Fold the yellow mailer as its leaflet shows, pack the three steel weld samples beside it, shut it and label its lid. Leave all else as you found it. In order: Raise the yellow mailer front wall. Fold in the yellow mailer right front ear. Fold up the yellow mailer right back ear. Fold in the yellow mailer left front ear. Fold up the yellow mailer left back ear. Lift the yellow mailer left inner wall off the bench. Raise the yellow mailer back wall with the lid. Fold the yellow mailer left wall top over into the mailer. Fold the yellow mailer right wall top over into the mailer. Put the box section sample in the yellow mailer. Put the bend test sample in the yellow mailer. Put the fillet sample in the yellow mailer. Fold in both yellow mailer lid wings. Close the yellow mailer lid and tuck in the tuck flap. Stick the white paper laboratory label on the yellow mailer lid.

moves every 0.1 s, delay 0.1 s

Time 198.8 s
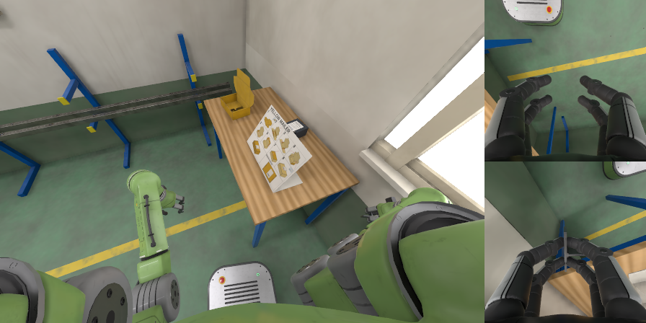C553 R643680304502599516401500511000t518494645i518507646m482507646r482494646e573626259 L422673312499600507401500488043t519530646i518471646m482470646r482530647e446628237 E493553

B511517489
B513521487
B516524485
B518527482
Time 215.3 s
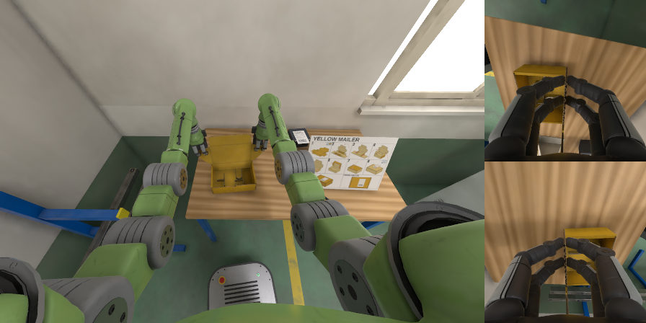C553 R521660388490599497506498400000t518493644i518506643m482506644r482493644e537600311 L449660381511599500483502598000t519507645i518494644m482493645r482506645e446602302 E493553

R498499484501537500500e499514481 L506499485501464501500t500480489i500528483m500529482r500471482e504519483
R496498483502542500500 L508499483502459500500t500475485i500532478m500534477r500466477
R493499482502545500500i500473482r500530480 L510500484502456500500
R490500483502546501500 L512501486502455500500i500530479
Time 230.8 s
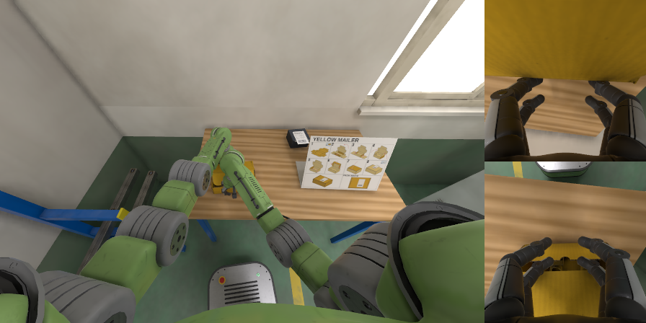C553 R490680337499600508400500490039t518472646i518527646m482528646r482472647e531625268 L478689391503597523401505490070t518543646i518457646m482457647r482543647e462600305 E493553

R502475479m500500501
R502472485
R501471496 Lt500500501
R499474508
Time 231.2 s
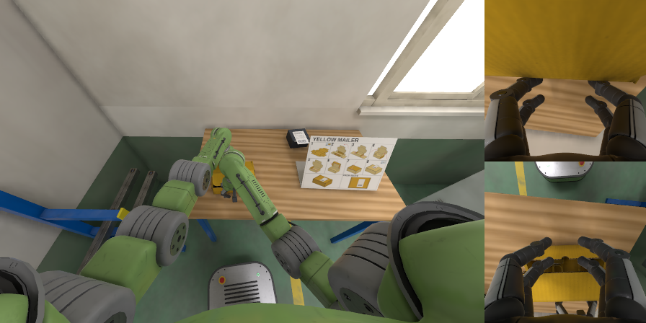C553 R490668330499600508400499490039t518472646i518527646m482528647r482472647e534621262 L478689391503597523401505490070t518543646i518457646m482457647r482543647e462601306 E493553

R498483519
R498492521
R498497513 Li500499501
hold
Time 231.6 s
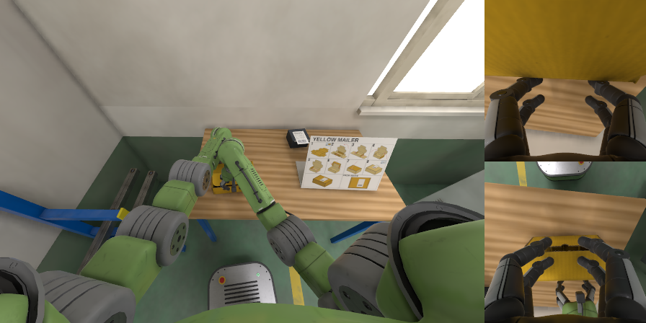C553 R490664337499600507400500490039t518472646i518527646m482528647r482472647e531617269 L478689391503597523401505490070t518543647i518457646m482457647r482543647e463601305 E493553

hold
R501499497 Li500501500
hold
hold
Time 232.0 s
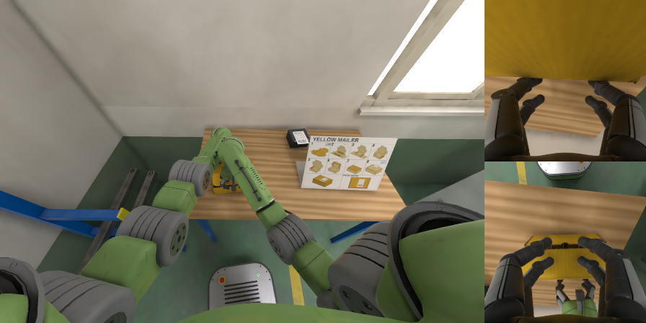C553 R490664337499600507400500490039t518472646i518527646m482528647r482472647e531618269 L478689391503597523401505490070t518543647i518457647m482457647r482543647e462601306 E493553

hold
hold
Re498506504
hold
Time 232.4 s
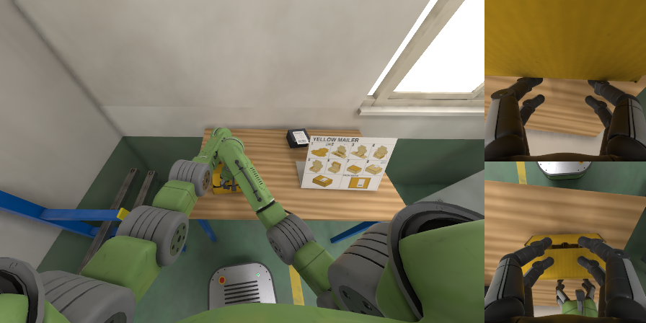C553 R490663337499600507400500490039t518472646i518527646m482528647r482472647e531618269 L478689391503597523401505490070t518543647i518457647m482457647r482543647e462601305 E493553

Re496514506
R499501500
R499506503
R499510504500500499500
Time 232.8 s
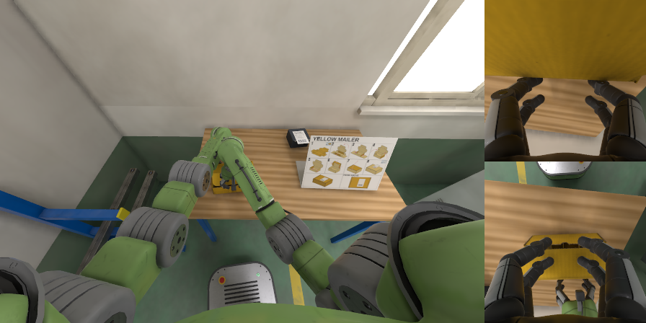C553 R489664338499600507400500490039t518472646i518527646m482528647r482472647e530619270 L478689391503597523401505490070t518543647i518457647m482457647r482543647e462601305 E493553

R500513503
R500515502500500500500
R500514503
R500512506
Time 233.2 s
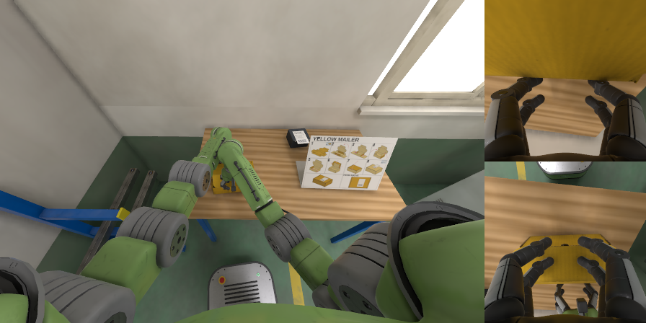C553 R489670340499600507400500490039t518472646i518527646m482528647r482472647e530621271 L478689391503597523401505490070t518543647i518457647m482457647r482543647e462601305 E493553

R499511508
R499511509
R499512509
R500512508m500501500 Lt500501500
